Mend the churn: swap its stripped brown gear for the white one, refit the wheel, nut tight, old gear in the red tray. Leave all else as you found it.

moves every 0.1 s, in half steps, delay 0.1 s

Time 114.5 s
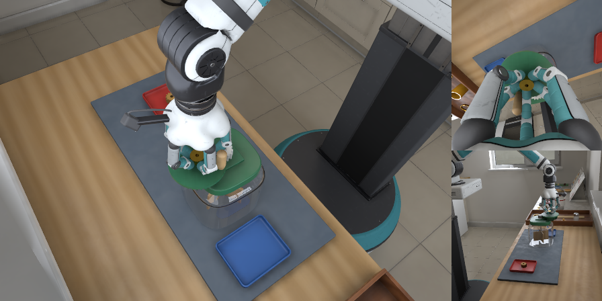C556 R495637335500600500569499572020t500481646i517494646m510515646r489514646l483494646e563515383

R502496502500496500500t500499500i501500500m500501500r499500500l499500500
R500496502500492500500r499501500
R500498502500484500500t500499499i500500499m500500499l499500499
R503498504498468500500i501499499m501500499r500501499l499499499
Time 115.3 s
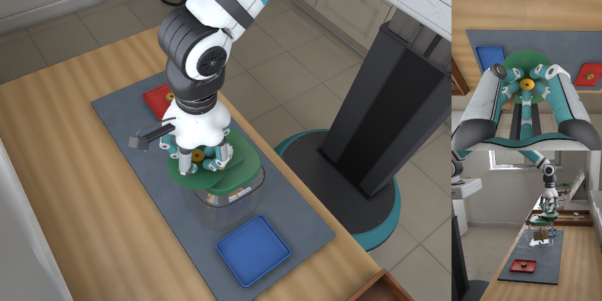C556 R495636335500600500523500597029t500477646i522493646m513518646r486518646l479493646e563515383

R501498504500396500500t500499500m501501500
R501498504500396500500
R503498504500398500500
R503498504500398500500l498501501
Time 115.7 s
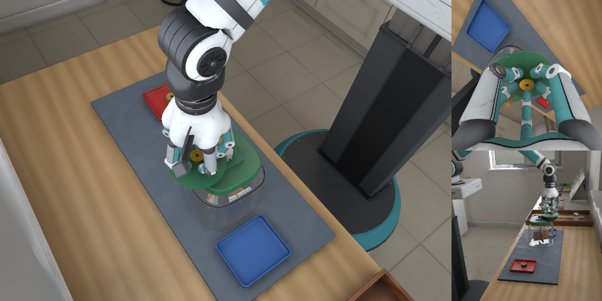C556 R495637335500600500447500585032t500476646i522493646m514519646r486520646l478491646e564515383

R501498504500396500500l498502501
R498498502500396500500
R498498502500398500500
R500498502500398500500
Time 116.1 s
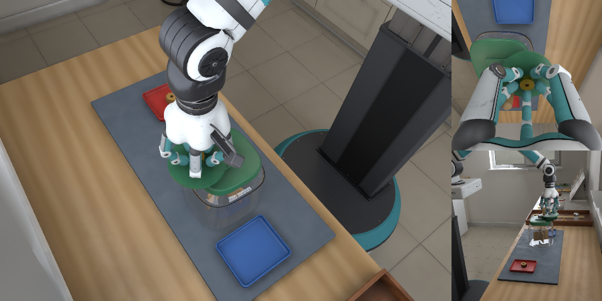C556 R495637335500600501403500523032t500476646i523493646m514519646r486520646l476492647e564515383

R501496504500396500500
R500496502500396498500
R500498502500398498500
R500498502500398500500l500501499
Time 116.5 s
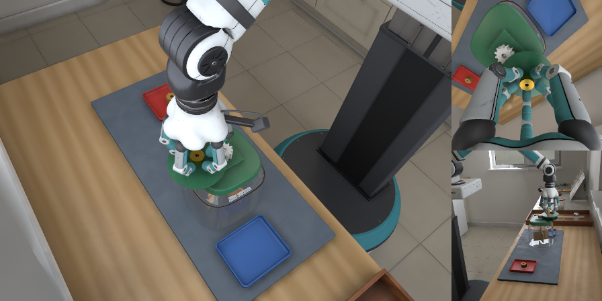C556 R495636335500600500415500447032t500476646i523493646m514519646r486520646l476492647e564515383

R501498504500396500500
R500498502500396500500l501501499
R500498502500398500500
R502498502500398500500
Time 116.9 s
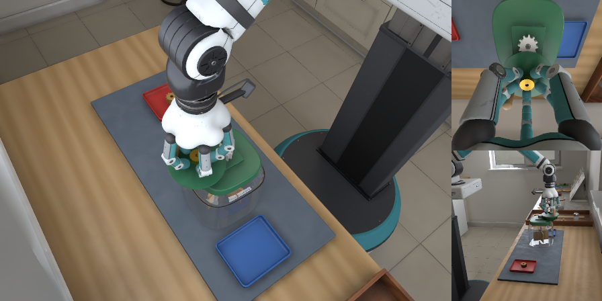C556 R495636335500600500477500403032t500476646i523493646m514519646r486520646l477493646e564515383

R502498502500396500500l500501500
R500496502500396500500
R500496502500398500500l500501501
R500498502500398500500
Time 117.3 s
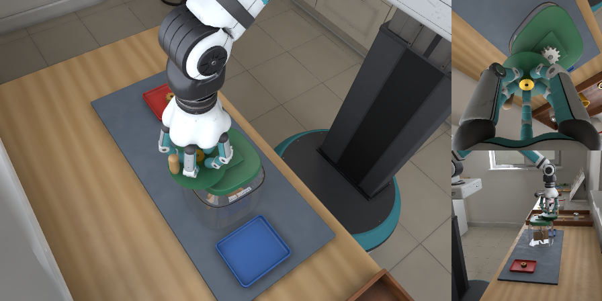C556 R495636335500600500552500415032t500476646i523493646m514519646r486520646l477493646e564515383

R502498502500408500500
R502498502500426500500
R502498502500452500500
R501498504500480500500
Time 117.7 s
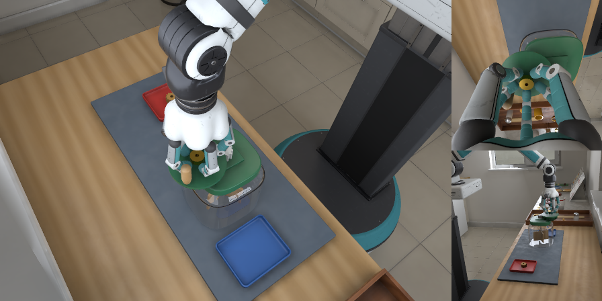C556 R495636335500600500592500461032t500476646i523493646m514519646r486520646l477493647e564515383

hold
Rl500501499
R502498502l500500499
Rt500502501i498501501m499499501r502498501l504501500
Rt500504501i497501501m498497501r503497501
R500498502498504500500t500504500i496501500r503496500
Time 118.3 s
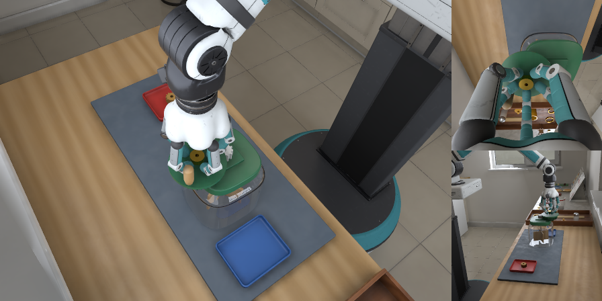C556 R495636335500600500594500466032t500476646i522493646m514519646r486520646l478493646e564515383

R500498502498508500500t500506500i495502500m497496500r504495500l505501500
R501498504500516500500t500502499i498501499m499498499r501498499l502500499
R501498504500532500500t500506497i493502496m496494496r504494496l508502496
R500498502500556500500t500509494i488504492m493490493r507489492l513504492
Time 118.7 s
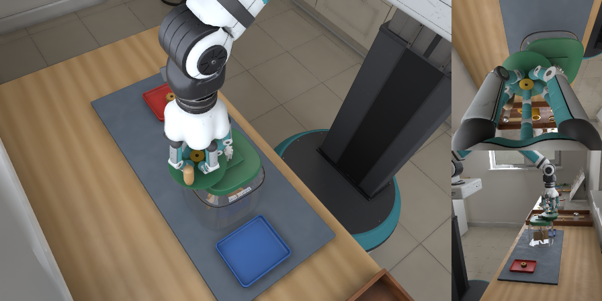C556 R495636335500600500591500459023t500481647i519494647m512516647r489516647l481494647e564515383

R500498502500582500500t500511494i486505492m491489492r509487491l515504491
R500496502500596500500i486505492m491489492r509487491l516504491
R503496504500602500500t500511494i484506491m490487491r509485490l517504490
R503496504500604500500t500513493i482507489m489486490r510483489l519505489
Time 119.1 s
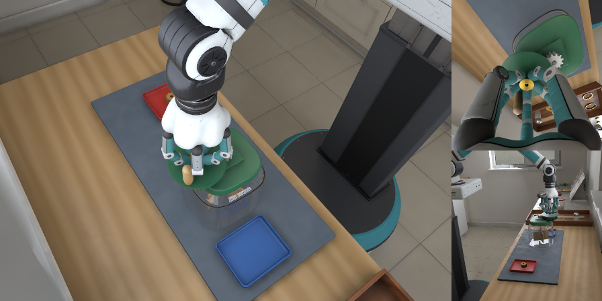C556 R495637335500600500555500417020t500482646i517494645m511515645r490515646l482495646e564515383

R501496504500604500500
R501494504500602500500l520504489
R501494504500602500500
R500496502498604500500
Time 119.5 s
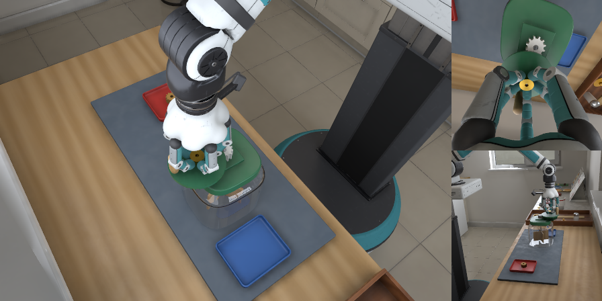C556 R495637335500600500481500402020t500482646i517494645m510515645r490515646l482495646e564515383

R501494504498604500500
R501494504500604500500
R501496504500604500500t500511494i485506491m491487492r509484490l518504490
R503494504500602500500t500513493i483507489m490485490r510483488l519504488
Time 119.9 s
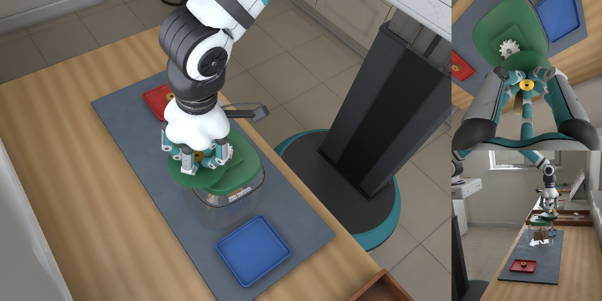C556 R495637335500600500417500445020t500482646i517494645m510515645r490515646l483495646e564515383

R503494504498602500500
R501496504498604500500
R501494504500604500500
R500494502500602500500
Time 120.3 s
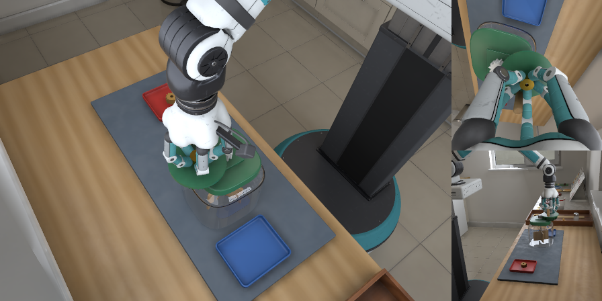C556 R495637335500600500402500519020t500482646i517494645m511515645r491515645l483495645e564515383

R500494502500602500500r508482489
R503494504500604500500
R503494504500604500500t500511494i485507491m491488492r507485491l516503491
R503494504500604500500t500509495i487506493m492490494r506487493l514503493
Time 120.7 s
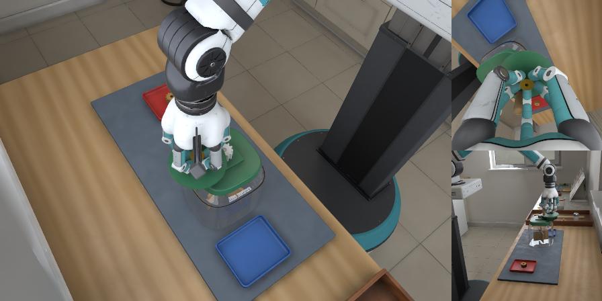C556 R495637335500600501444500583019t500482646i517494645m511514645r490515645l483495645e564515383

R503494504500604502500t500511494i485507491m491488492r507485491l516503491
R503494504500604502500t500513493i483507490m490486491r508483490l519504489
R502496502500602500500i482508489m489486490r509483489l520505488
R500496502498592500500
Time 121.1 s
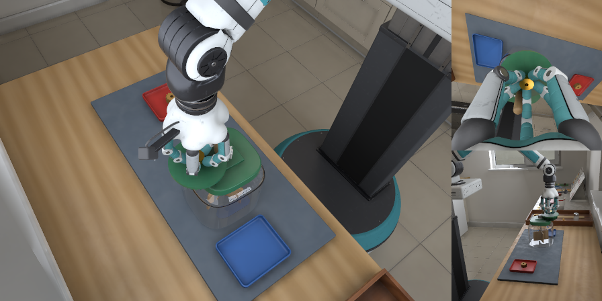C556 R495637335500600500519500598020t500482646i517494646m511514646r490514646l483494646e564515383

R500494502500574500500m490486490
R502494502500548500500t500511494i485506491m492488492r507486491l517504490
Rt500509495i488506493m494491494r506488493l514503492
R502494502500504500500
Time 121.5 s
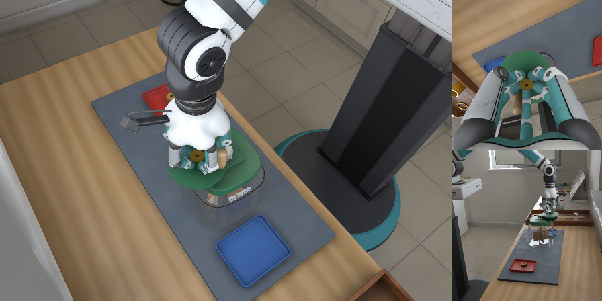C556 R495637335500600500568500573019t500482646i517494646m510515645r490514646l483494646e564515383

Rt500511494i486506492m493489493r507487492l516504491
Rt500512493i484507490m491487491r508485490l518504489
Rt500506497i492504496m495493496r504492496l509502495
R501494504500498500500t500499500i500500501m499500500r500500501l500500501
R501494504500496500500i501500500m500501500r500501500l499500500
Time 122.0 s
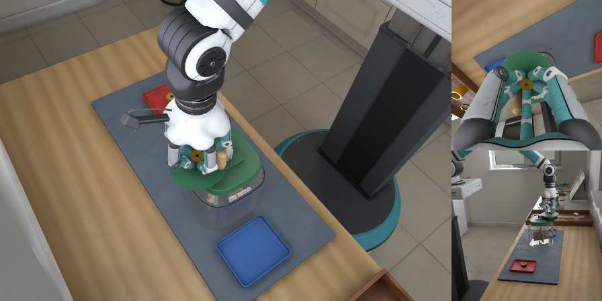C556 R495637335500600500569500572020t500482646i517494646m511515646r490514646l482494646e564515383

R502496502500494500500t500499500m501501500r500501500
R502498502500484500500i501500499r500500499l500500499
R500498502500468500500t500499499m501501499r499501499l499500499
R501498504500444500500t500497499i503499499m502502499r498502499l497499499
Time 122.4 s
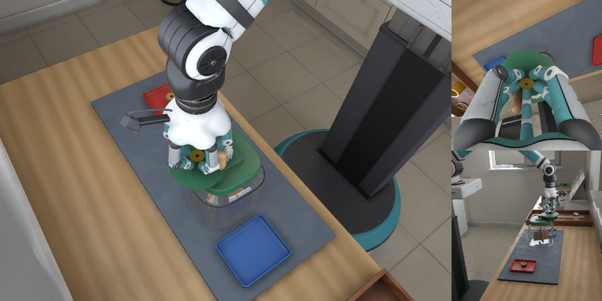C556 R495636335500600500564500577024t500479646i520494646m511517646r489516647l481494646e564515383

R501498504500418500500t500497500m503503500r498503500l497499500
R500498502500404500500i502499500m502502500
R500498502500400500500i502499501m501501501l498499501
R503500504500398500500l498500501
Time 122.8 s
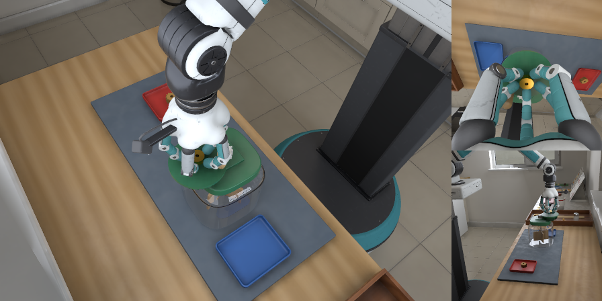C556 R494636335500600500513500599030t500477646i522493645m514519646r487518646l479492646e564515383

R503500504500398500500r499501500
R501498504500398500500l498501500
R501498504500396498500l498501500
R500498502500396498500
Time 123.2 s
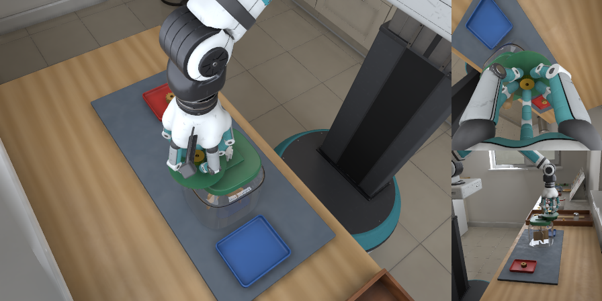C556 R495636335500600501440499580031t500476646i523492646m514519646r486519646l478492646e564515383

R500498502498398500500
R501498504498398500500l499502500
R501496504500398500500
R500498502500398500500
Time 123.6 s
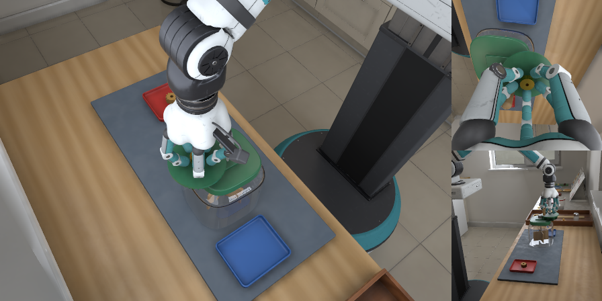C556 R495636335500600500401500514031t500476646i523492646m514519646r486519646l477492646e564515383

R500498502500398500500
R500498502500398500500
R500498502500398500500
R500498502500396500500
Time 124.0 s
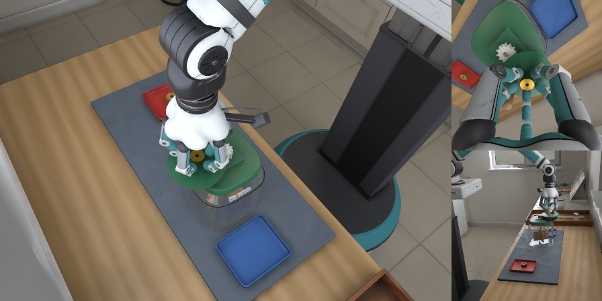C556 R495636335500600500419500441031t500476646i523492646m514519646r486519646l476493646e564515383

R500498502500396500500
R500498502500398500500
R500498502500398500500l500501501
R500498502500398500500l501501501
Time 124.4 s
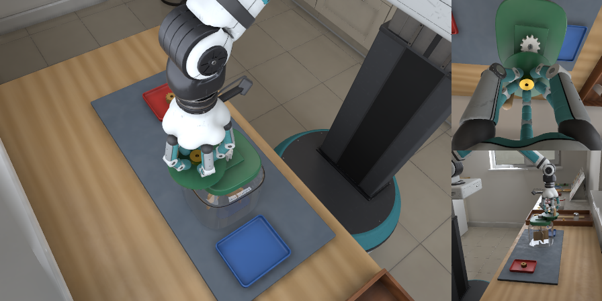C556 R495636335500600500485500401031t500476646i523492646m514519646r486519646l476493646e564515383

R500498502500398500500
R502498502500398500500l501501500
R503498504500398500500
R503498504500408500500l501501499
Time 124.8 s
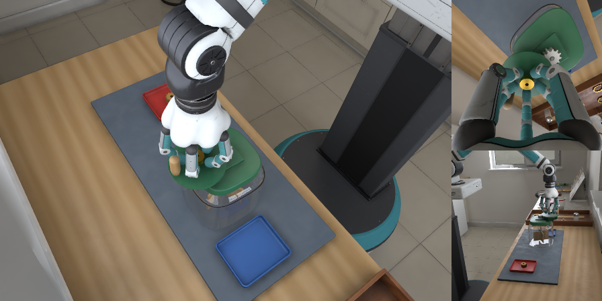C556 R495636335500600500558500419031t500476646i523492646m514519646r486519646l477493647e564515383

R500498502500426500500
R500498502500452500500
R502498502500480500500l500500499
hold
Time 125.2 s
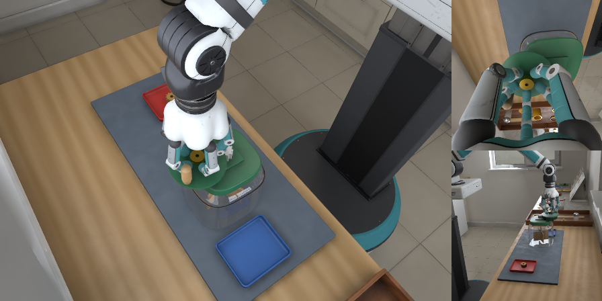C556 R494636335500600500592500462031t500476646i523492646m514519646r486519646l478493646e563515383

hold
Rl499500500
Rt500503500i497501500m498498500r502498500l502501500
Rt500504500i496501500m497496500r502497500l503501501
R500498502500504500500t500504500i496502500
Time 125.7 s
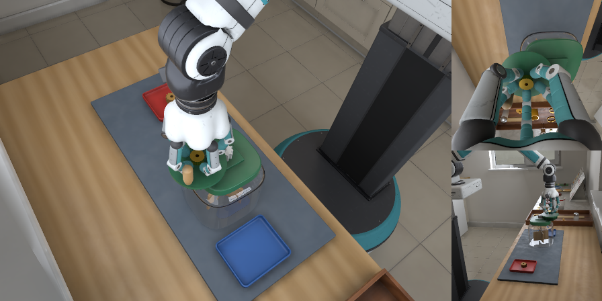C556 R495636335500600500593500463029t500478646i522493646m513518646r486519646l478493646e564515383

R500498502500508500500t500504500i496502500m497496500r502497500l504502500
R501498504498516500500t500504500i496502500m498497500r503497500l505502500
R501498504498532500500t500499500m500499500r503497500
R502498502500556500500t500505497i493502496m495493495r504494496l507502496
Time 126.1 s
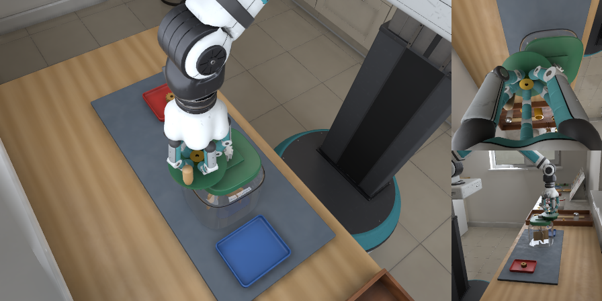C556 R495636335500600500589500454023t500481647i518494647m511516647r488517647l481494647e564515383

R502498502500580500500t500510494i487504492m491488491r507489492l513504491
R501498504500596500500t500512494i485505491m489487491r508487491l515504490
R501496504500602500500t500513494i485506491m489487491r508487491l517504490
R500496502500602500500t500510495i487505493m490489493r507488493l515503492
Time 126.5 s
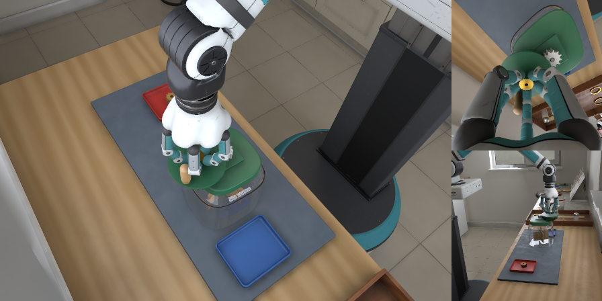C556 R495636335500600500545500411020t500482646i517494646m511514646r490516646l482495646e564515383

R500496502500602500500t500511494i485505491m489487491r508486491l517504491
R501496504500604500500t500510494i487504492m491489492r507488492l515503492
R501496504500604500500t500509495i488504493r506488493l514503493
R501496504500602500500t500511494i486504492m490488491r507487492l516504491
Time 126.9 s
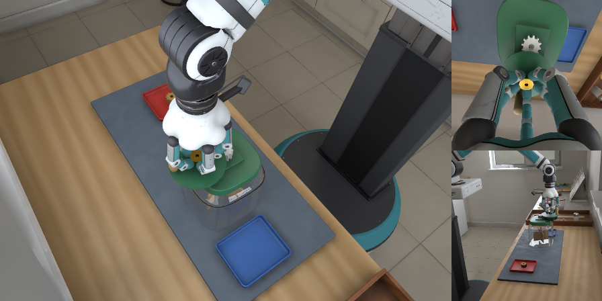C556 R495636335500600500469500405020t500482646i517495646m510514646r489516646l482494646e564515383

R501496504500602500500t500512494i484505491m489486490r508485491l518504490
R501496504500602500500t500514492i482506489m488485488r510483489l520505488
R501496504498604500500
R501496504498604500500i482505489r510484489
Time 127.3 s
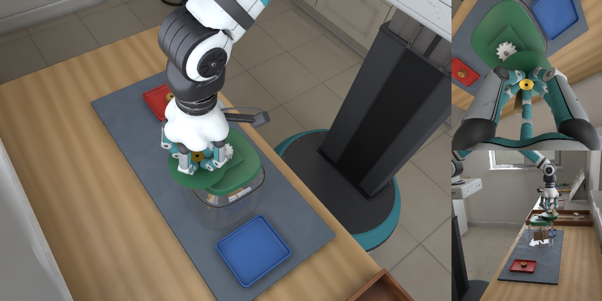C556 R495637335500600500411500454020t500482646i517495646m510514646r489515645l483494646e564515383

R501496504500602500500
R501496504500602500500
R503496504500602500500
R503496504500604500500
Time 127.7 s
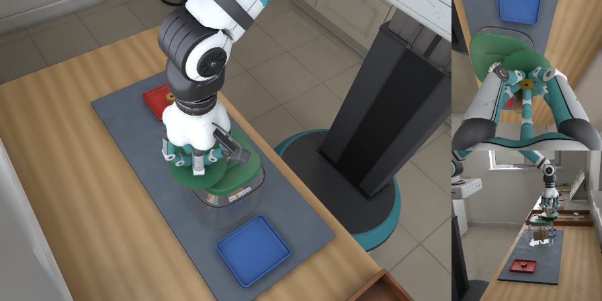C556 R494637335500600500404500529020t500482646i517495646m510514646r489515645l483494646e564515383

R503496504500604500500
R503496504500602500500
R503496504500602500500
R503496504500602500500
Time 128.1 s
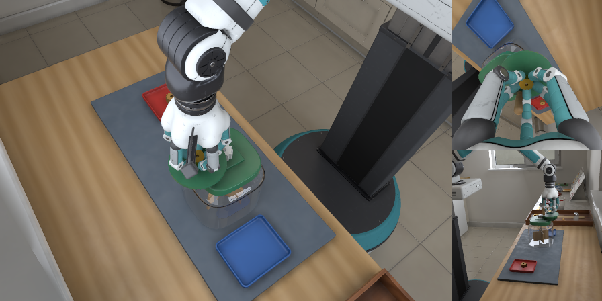C556 R494637335500600500453500588020t500482646i517495646m510514646r489515645l483494646e563515383

R503496504500602500500
R503494504500604500500
R503494504500604500500
R503496504500592500500
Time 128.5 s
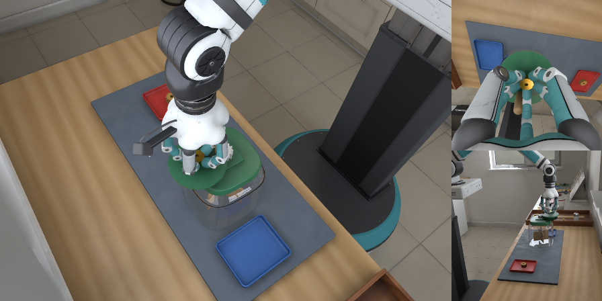C556 R494637335501600500529500596020t500482646i517495646m510514646r489515645l483494646e563515383

R502494502500572502500i482504489m488485489r509484489l519507488
R502494502500546500500
R502494502500520500500
R502494502500506500500
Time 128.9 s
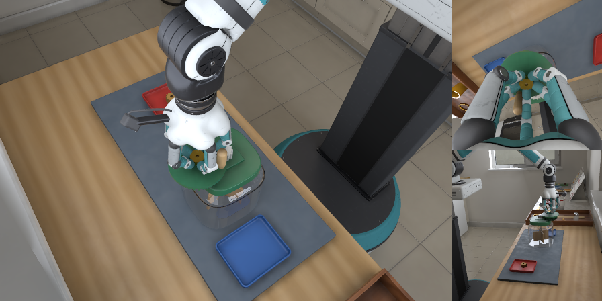C556 R495637335500600500569500573020t500482646i517495646m510514646r489515645l483494646e564515383

Rt500512494i484503491m490487492r507486492l516506491
Rt500513493i482503490m489486490r508485491l518506489
R502494502500498500500t500507496i491502495m494493495r504492495l509503495
R502496502t500500499i500501500m500500499r501500500l501500500
R502496502500496500500t500499500i501500500r500501500l499500500
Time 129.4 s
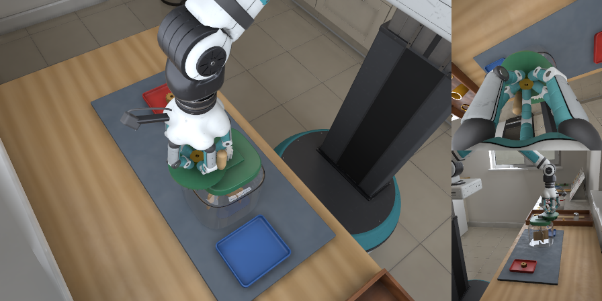C556 R495637335500600500569500572020t500481646i517495646m510514646r489515645l483494646e564515383

R502496502500494500500m500501500
R500496502500484500500i500500499r499501499l499500499
R500498502500468500500t500499499i500500499m500501499
R501498504500444500500t500497499i502499499m502502499r498503499l497499499
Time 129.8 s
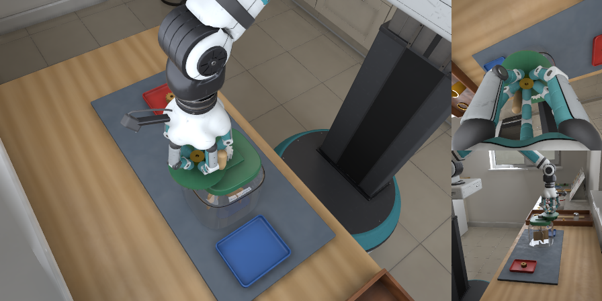C556 R495636335500600500564500577024t500480646i519495647m511516646r488516646l481493646e564515383

R503498504500418500500i503498499m503502499r498502500l497499500
R500498502500404500500t500498500m502502500r499501500
R500500502500400500500t500499501i503499501m502502501r499501501l498500501
R501500504500398500500
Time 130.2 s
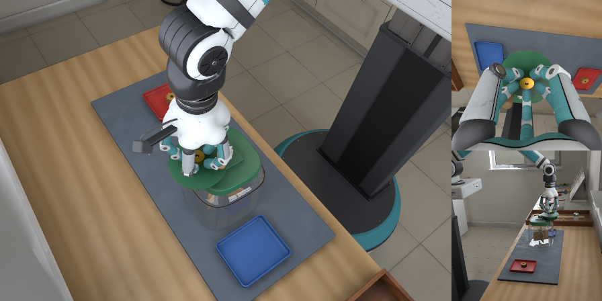C556 R495636335500600500513500599029t500477645i521493645m513518645r487518645l479492646e564515383

R503498504500398500500i501500501
R501498504500398500500l498501500
R500498502500398498500
R500498502500398498500l498501500
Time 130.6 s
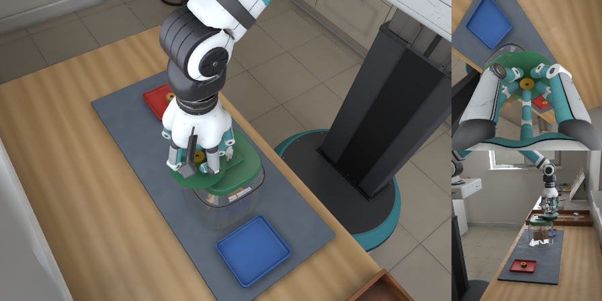C556 R495636335500600501440499580031t500476646i523493646m514519646r486519646l478492646e564515383

R501498504500398500500l499502500
R501498504500398500500
R500498502500398500500
R500498502500400500500
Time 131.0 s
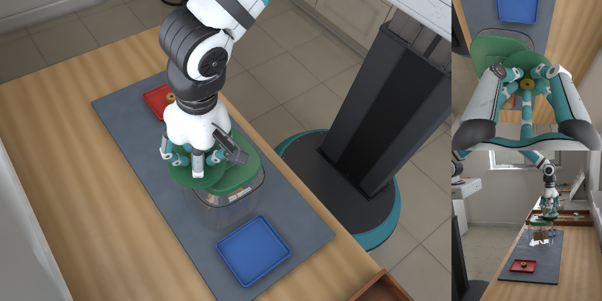C556 R495636335500600501401500515031t500476646i523493646m514519646r486519646l477492646e564515383

R501498504500400500500
R500498502500398500500
R500498502500398500500
R500498502500398498500l500501500
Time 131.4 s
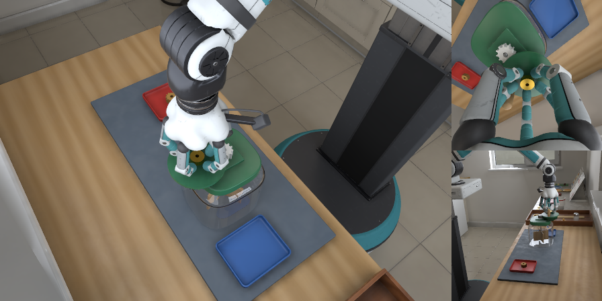C556 R495637335500600500418500442031t500476646i523493646m514519646r486519646l476493646e564515383

R500498502500398498500
R500498502500398500500
R500498502500398500500l501501501
R500498502500398500500
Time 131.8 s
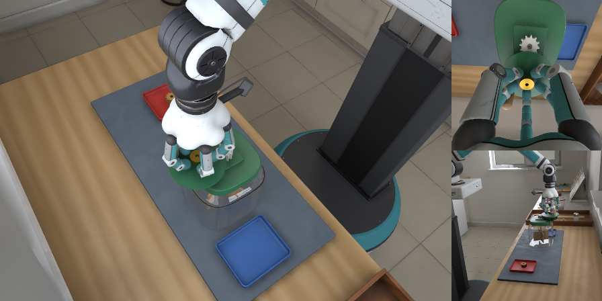C556 R495637335500600500482500402031t500476646i523493646m514519646r486519646l477493646e564515383

R500498502500398500500
R503500504500398500500
R503500504500398500500l500500499
R502498502500410500500
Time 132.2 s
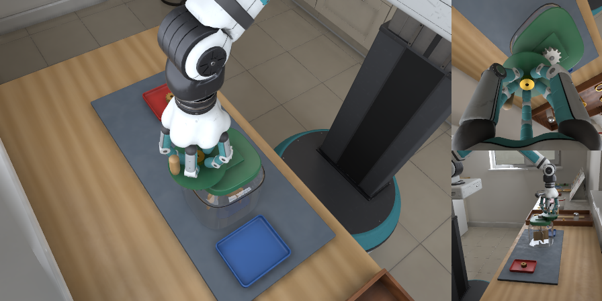C556 R495637335500600500556500417031t500476646i523493646m514519646r486519646l477493647e563515383

R500498502500428500500
R500498502500452500500
hold
R502498502498496500500
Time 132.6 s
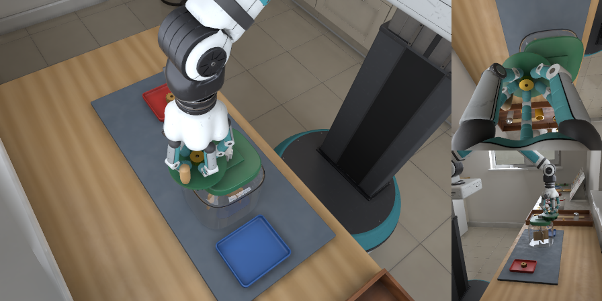C556 R495637335500600500591500459031t500476646i523493646m514519646r486519646l478492646e563515383

hold
R500498502500500500500l499501500
hold
hold
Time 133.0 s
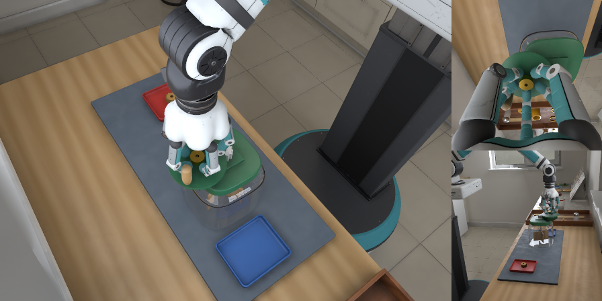C556 R495637335500600500592500460031t500476646i523493646m514519646r486519646l477492646e563515383

R503498504500502500500t500503500i497501500m499498500r501499500l502501500
Rt500504500i496501500m498497500r502498500l504502500
R500496502500504500500t500504500i496501500r502497500
R500496502500510500500t500505500i495501500m497497500r502497500l504501500
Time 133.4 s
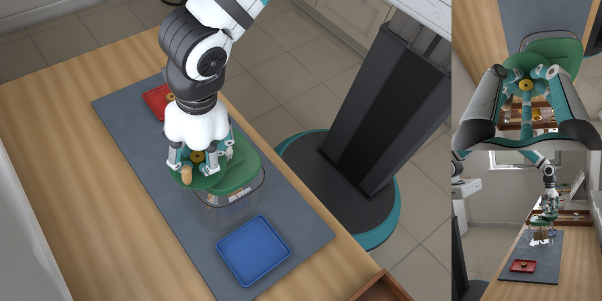C556 R495637335500600500591500460028t500479646i521493646m513518646r487518646l478493646e563515383

R500498502500524500500i496501500m497497500l504501500
R502500502500542500500t500499500r502497500l500499500
R503500504500568500500t500504498i495502498m497496498r502497498l505501498
R501500504500588500500t500510494i487505492m492489492r508489493l514504492
